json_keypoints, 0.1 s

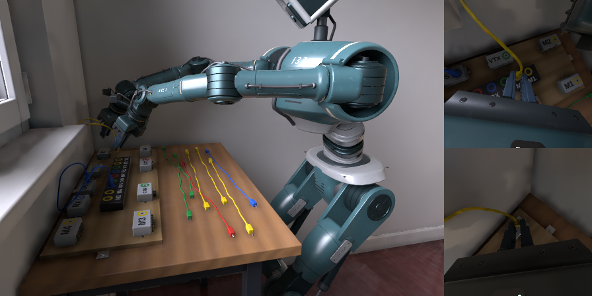R 698 -351 864, 48 -38 -79, -60 -80 3, 11. L 632 -174 868, 52 -34 -78, -56 -83 -1, 11. Base. Camera 511 822 1155, -22 -93 -30, -97 23 0
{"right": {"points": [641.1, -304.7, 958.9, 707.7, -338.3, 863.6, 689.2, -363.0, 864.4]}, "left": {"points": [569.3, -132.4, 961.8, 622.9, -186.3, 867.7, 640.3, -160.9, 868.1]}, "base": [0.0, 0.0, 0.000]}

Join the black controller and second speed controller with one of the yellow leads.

{"right": {"points": [643.5, -307.9, 934.7, 708.8, -345.9, 840.9, 696.6, -361.7, 840.9]}, "left": {"points": [571.8, -135.0, 937.0, 630.1, -185.9, 844.7, 641.3, -169.3, 844.8]}}
